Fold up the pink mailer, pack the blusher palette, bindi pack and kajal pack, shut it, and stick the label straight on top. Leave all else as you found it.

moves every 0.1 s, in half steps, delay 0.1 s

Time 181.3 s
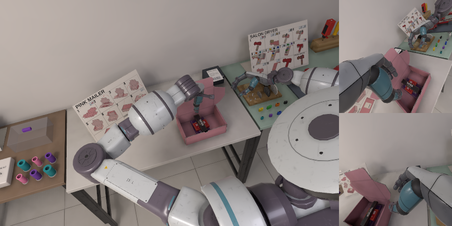C550 R567744488422556471465500594044t521526654i530591655m505591654e700695402 L510718444501600500482500402044t522474653i530410654m506409655e412681350

R473504528498508509500 L501458561496462501500e541466565
R494502511 L503480579494472501500e547478565
R505502503 L503496587494478501500e549490565
R502496502502502500500 L503496589496482501500e550490561
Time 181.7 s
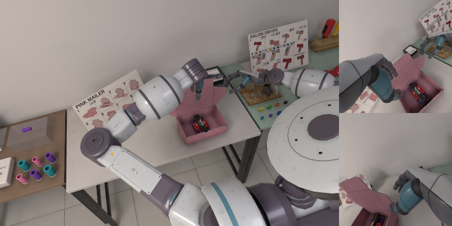C550 R560746494417550474470501595044t521526654i530591655m505591654e694700407 L509709456501600497511497401044t522474653i530410654m506409655e420675363

L503504587494484501500e552496558
L503502587496484501500e553494554
L503500579498486500500e549492547
L502504563498488500500e541496538
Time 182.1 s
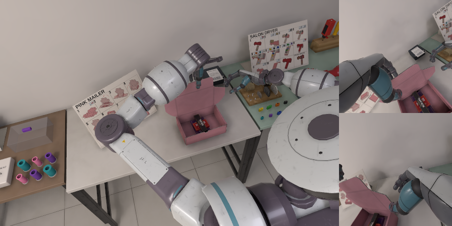C550 R560745494417550475471500596044t521526654i530591655m505591654e694699407 L510708472502600494522494403044t522474653i530410654m506409655e431673375

L502504536
L501502514
hold
hold
